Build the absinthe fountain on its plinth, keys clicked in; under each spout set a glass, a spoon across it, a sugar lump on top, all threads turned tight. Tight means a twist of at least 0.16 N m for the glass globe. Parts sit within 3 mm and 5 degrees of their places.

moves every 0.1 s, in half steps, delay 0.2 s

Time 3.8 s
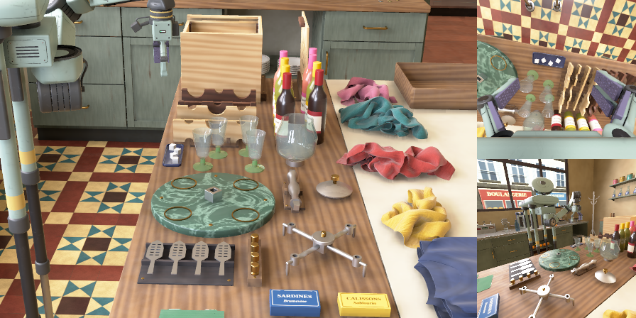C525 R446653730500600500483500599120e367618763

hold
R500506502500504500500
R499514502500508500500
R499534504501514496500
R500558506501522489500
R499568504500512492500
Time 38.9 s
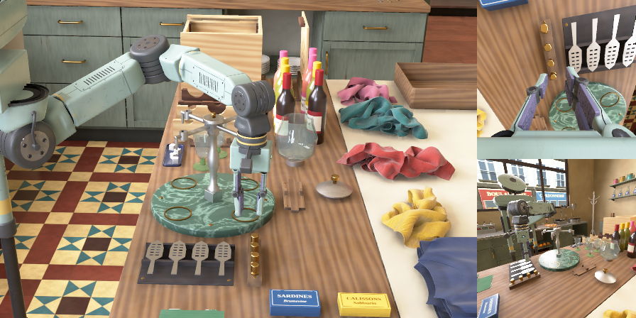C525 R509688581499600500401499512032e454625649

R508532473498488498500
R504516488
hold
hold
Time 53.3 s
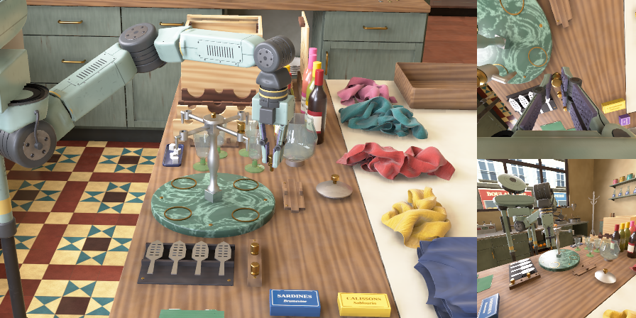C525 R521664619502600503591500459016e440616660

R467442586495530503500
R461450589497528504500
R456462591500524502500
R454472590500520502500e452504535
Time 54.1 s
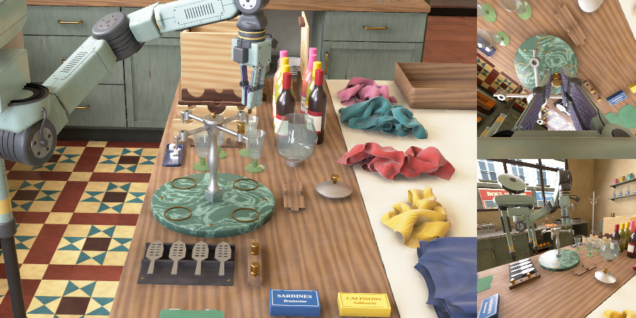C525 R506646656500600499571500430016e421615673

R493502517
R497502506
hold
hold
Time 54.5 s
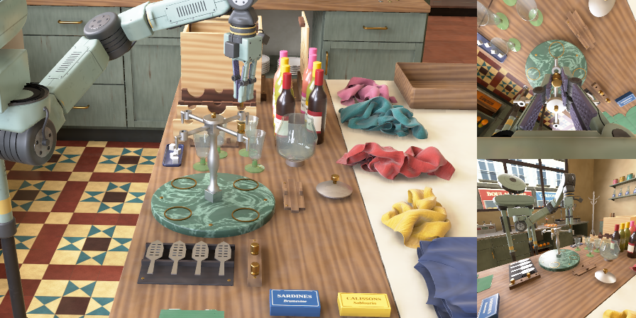C525 R503646663500600500571500429016e419615675

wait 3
R502508500500502500500
R502516500
R502522500
R500520500
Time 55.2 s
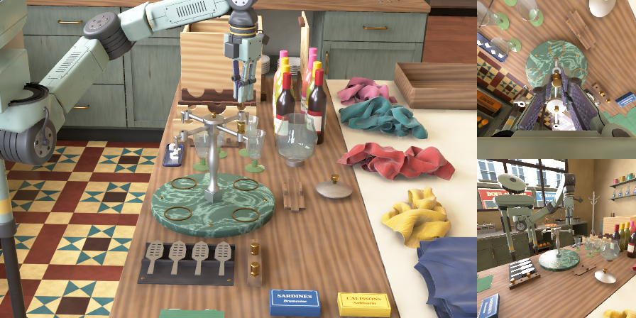C525 R503648663500600500570500429016e419616675

R500512500
hold
hold
R500506500
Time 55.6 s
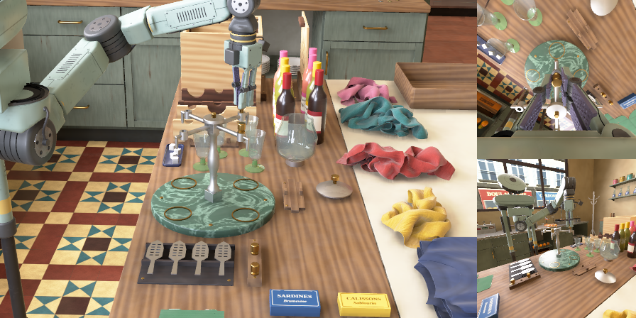C525 R503651663500600500570500429016e418617676

R500510500
R500518500
R500520500
R500520500498500500500
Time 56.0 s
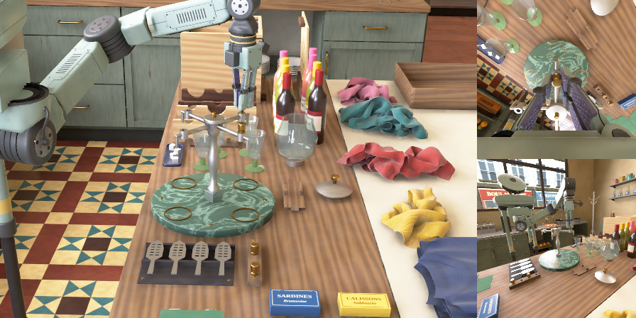C525 R503653663500600500570500429016e418618677

R500518500
R500514500
hold
hold
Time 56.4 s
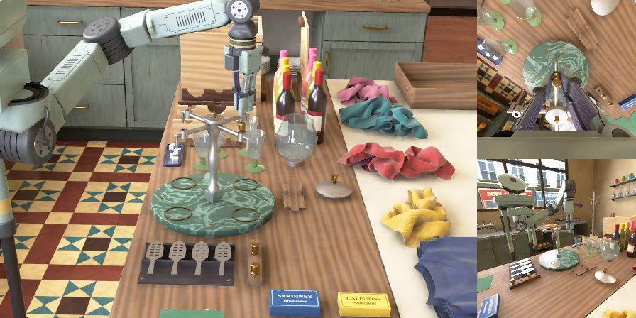C525 R503654663501600500570499429016e418619678

R498506498
R498500498
R500494498
R500490500
R500490500
hold
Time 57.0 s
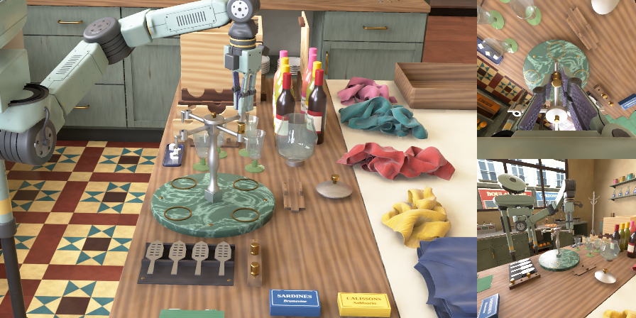C525 R503653663500600500570500429016e418619677

hold
R500502500
R500504500500500500514
R500504500
hold
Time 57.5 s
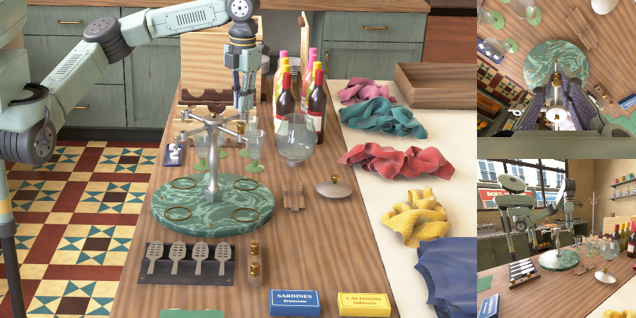C525 R503653663500600500570500429016e418619677

R500502500
hold
hold
hold
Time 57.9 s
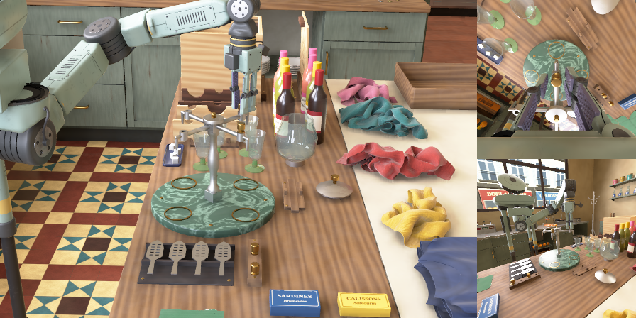C525 R503654663500600499570500429030e418619677

hold
R500488500
R503474496
R509458481500498500500
R518452460500494502500
R532458434497490504500
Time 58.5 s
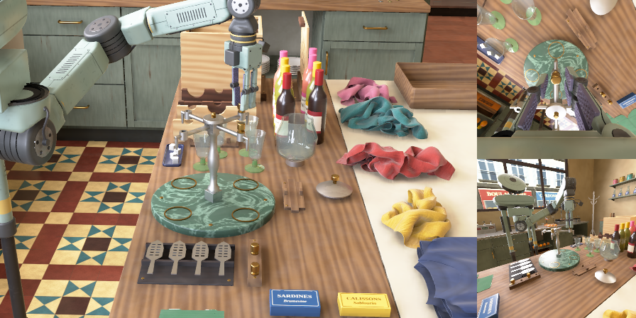C525 R504649661500600499570500429030e419616675

R541474413495486503500
R545490401495482505500
R543502399493478505500
R541516401493474505503
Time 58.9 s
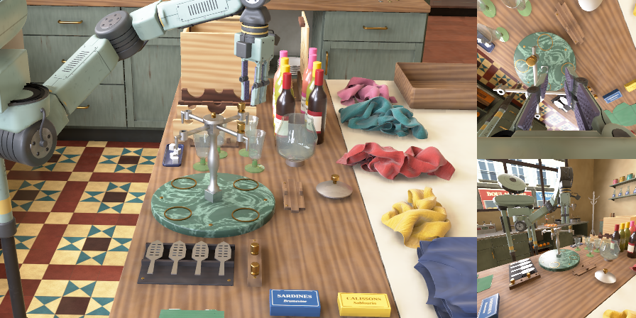C525 R512643645497600496577500436030e431613666

R534528404491470505500
R526546405491468505500
R517560414492466503500
R507570422494468501500
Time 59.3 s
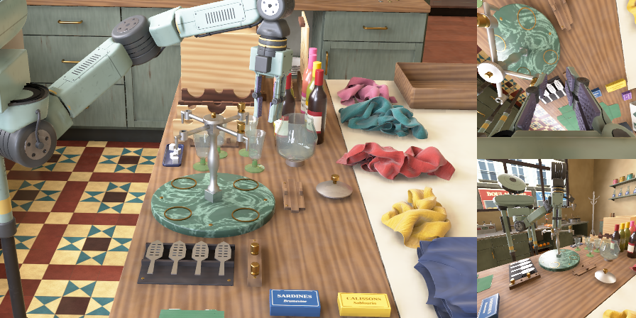C525 R519648624494599490589500454033e441614658

R499580425496468501500
R492584430500472500500
R487584435502474498500
R483584439504478499500e507522505
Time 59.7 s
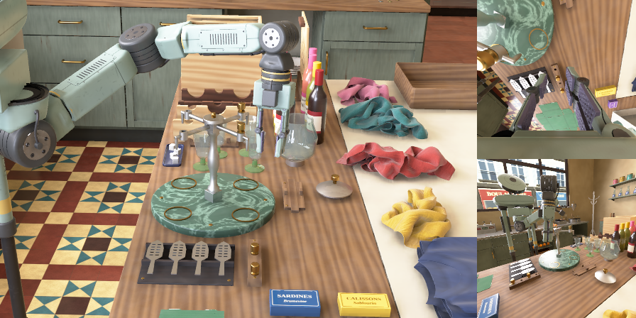C525 R519665608496599487597501475033e443619659

R481586439506480499500e514524498
R481586437508482497500e520516487
R481582437510484497500
R481574437510488499500
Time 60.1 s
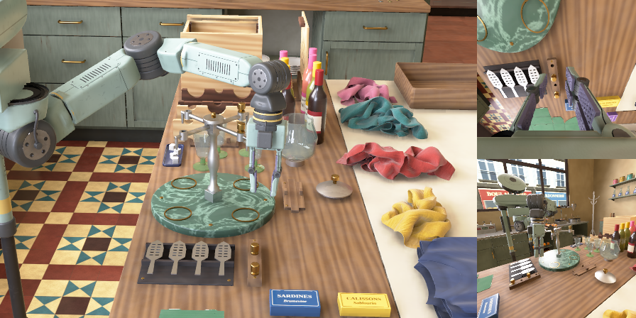C525 R516683595499600491599500490033e446623658

R484566445510490499500
R490550458508492499500
R494532475506494499500
R497512490
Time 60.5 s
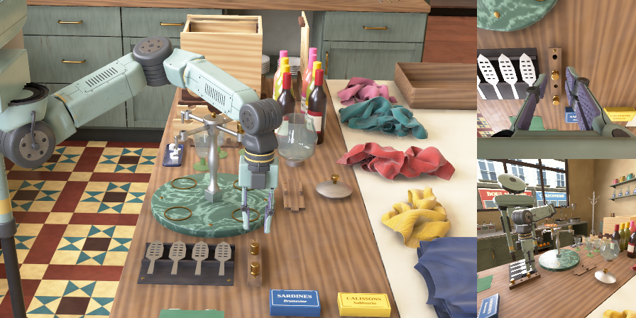C525 R512697583500600499600500498033e453624651

R498504498500498500500
R500500500
hold
hold
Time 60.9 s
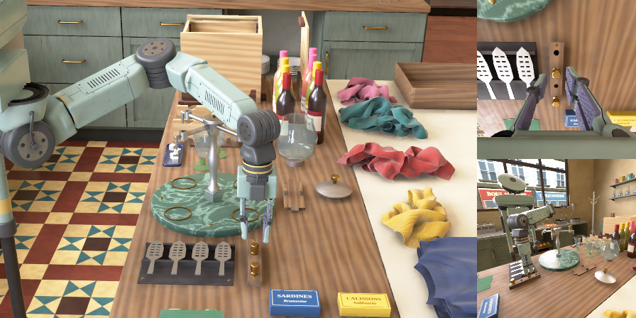C525 R512699582500600500600500500033e453625650

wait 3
R500516498
R500534498
R500544498
R500538500
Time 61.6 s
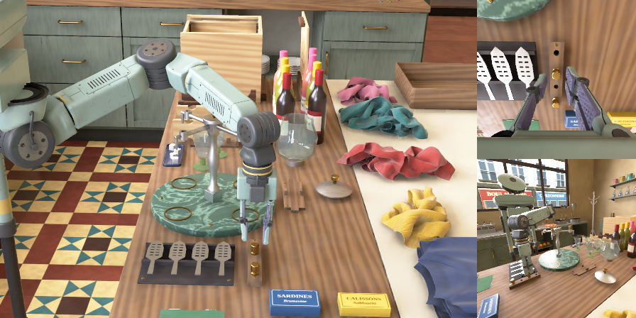C525 R512702582500600500600500500033e454626650

R500524500
R500508500
hold
R500498502500500500467
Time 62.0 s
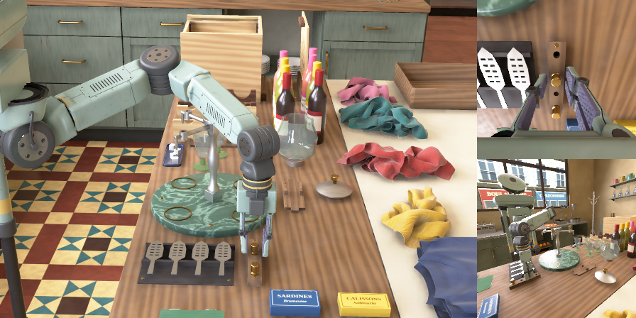C525 R512707582500600500600500499033e455629650

hold
R500500500
hold
hold
hold
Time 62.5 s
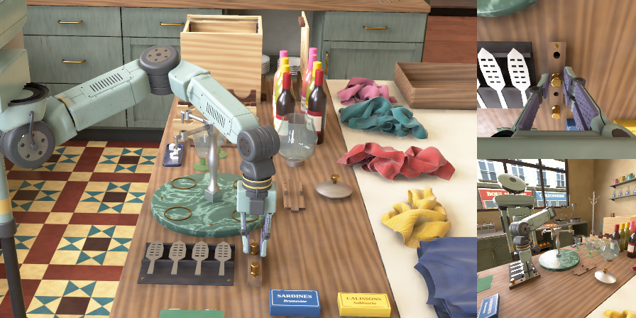C525 R512707582500600500600500499018e455629650

hold
hold
hold
hold
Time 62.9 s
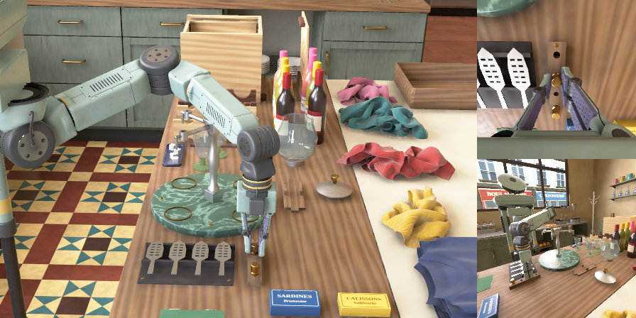C525 R512707582500600500600500499016e455629650

R500486500
R500468500500504500500
R499446504500518500500
R499430508500536500500
R495420521500552500500e481484517
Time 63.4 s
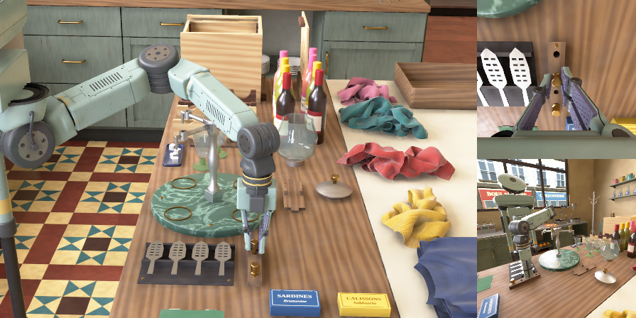C525 R512703582500600500600500497016e454626650

R489416535500562500500e479508533
R480418552500566500500e469510544
R471420560500568502500
R464420567500568502500
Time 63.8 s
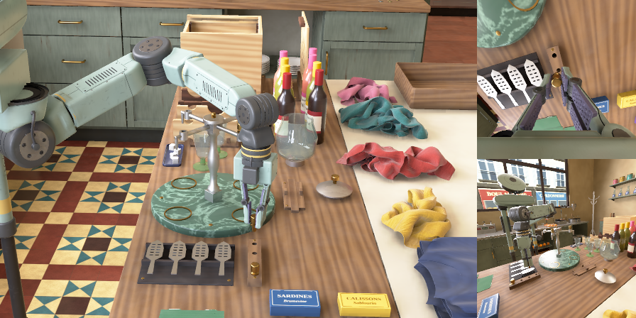C525 R510686587501600500592499460016e449625656

R460422569500566502500
R455424572499566504500
R453428572499566504500e446484539
R453432572499568504500e444484536
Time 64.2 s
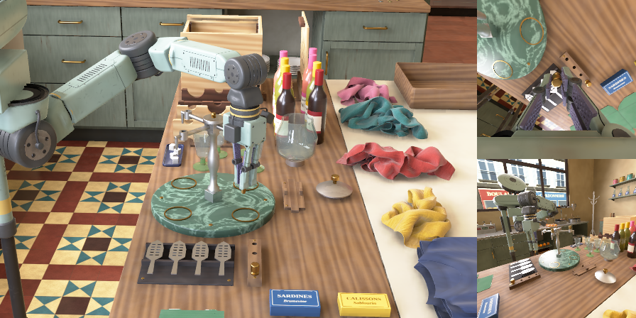C525 R502670601500600499562499422016e438622666

R451434572500568502500e448494535
R451438574502568502500
R453444572502566502500e452496527
R453450570502566502500e440480524
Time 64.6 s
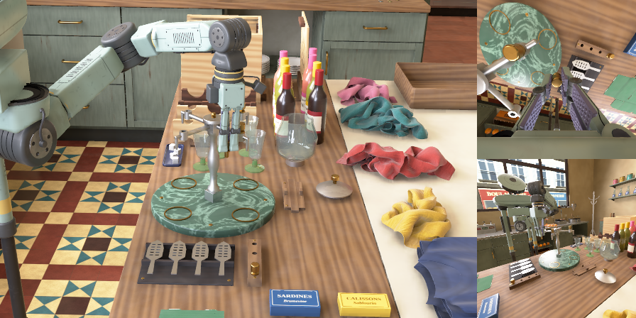C525 R492655616498600499517499402016e426621674

R455454572500566502500e436480521
R455460574500568502500e434482521
R459470573500568500500e435488519
R463482571500566500500e433488516
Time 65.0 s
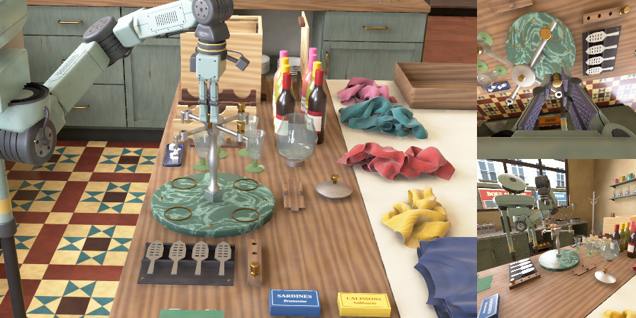C525 R482645632498600501470500405016e413617679

R465492576500568500500e431494516
R469504574498566498500e437502517
R473514573498566498500e439506515
R478520566498562500500e448510513
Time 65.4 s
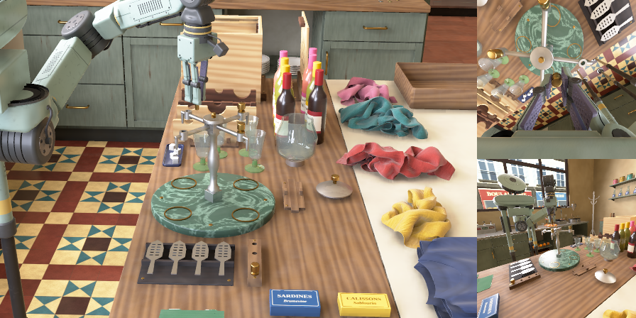C525 R475641647499600501429500430016e399617682

R481522558500558500500e456508510
R486518542500544500500e469510508
R490510527500528500500
R494506511500512500500
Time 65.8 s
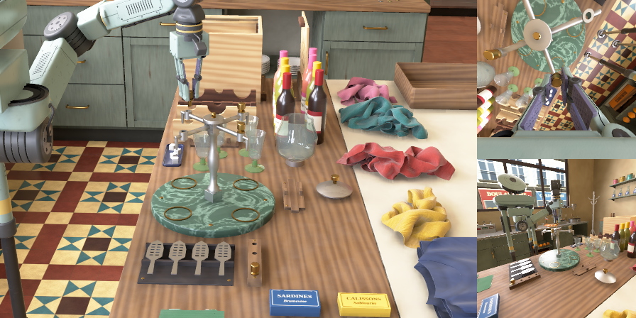C525 R470645660500600500406500466016e389619685

R499502504
hold
hold
hold
